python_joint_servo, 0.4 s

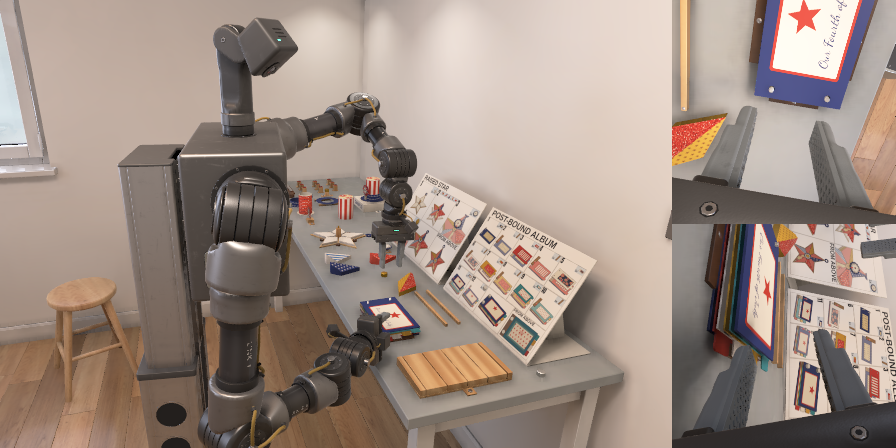R joints -10 7 -35 107 -18 -13 85, 386 72 62, 59 79 -16, 1 19 98, 43. L joints 104 35 -122 120 -63 0 -93, 444 251 153, -2 -2 -100, -99 -10 2, 40. Torso joints 794. Base. Camera 89 -984 731, 15 93 -34, 99 -15 1
right.servo_j([-0.182, 0.130, -0.613, 1.867, -0.309, -0.226, 1.489])
right.gripper.move(0.043)
left.servo_j([1.818, 0.618, -2.133, 2.091, -1.095, -0.003, -1.628])
left.gripper.move(0.040)
torso.move(0.794)
base.move(0.000, 0.000, 0.000)

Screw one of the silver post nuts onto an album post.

right.servo_j([-0.215, 0.223, -0.552, 2.092, -0.332, -0.345, 1.609])
left.servo_j([1.825, 0.603, -2.132, 2.104, -1.112, -0.020, -1.566])
